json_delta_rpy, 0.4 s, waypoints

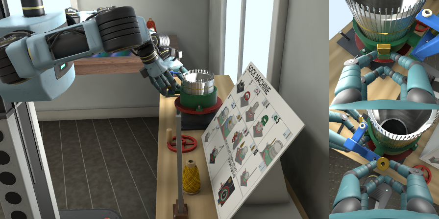R 440 83 896, 37 20 -91, 48 -88 0, 19, tips 19 -20 130, 19 16 130, -19 6 127, -19 -5 128. L 500 189 854, 39 -55 -74, -81 -58 0, 19, tips 18 17 129, 19 -19 131, -19 -5 125, -19 4 125. Base. Camera 446 -1002 1321, -2 91 -42, 100 0 -4

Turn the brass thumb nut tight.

{"right": {"position": {"x": 0.8, "y": 1.1, "z": 1.2}, "rotation": {"roll": 0.4, "pitch": -0.2, "yaw": -1.7}, "grip": 0.23, "thumb": {"thumb_x": -0.1, "thumb_y": -3.5, "thumb_z": -0.5}, "index": {"index_x": 0.0, "index_y": 4.0, "index_z": -0.5}, "middle": {"middle_x": 0.0, "middle_y": 3.4, "middle_z": -0.8}, "ring": {"ring_x": 0.0, "ring_y": -3.4, "ring_z": -0.8}}, "left": {"position": {"x": -0.6, "y": 0.4, "z": 0.8}, "rotation": {"roll": -0.1, "pitch": -0.1, "yaw": -0.3}, "grip": 0.04, "thumb": {"thumb_x": 1.0, "thumb_y": -38.4, "thumb_z": -26.7}, "index": {"index_x": 0.0, "index_y": 53.0, "index_z": -52.0}, "middle": {"middle_x": 0.0, "middle_y": 37.1, "middle_z": -37.1}, "ring": {"ring_x": 0.0, "ring_y": -37.6, "ring_z": -37.4}}, "base": {"forward": 0.0, "left": 0.2, "turn_left": 0.0}}
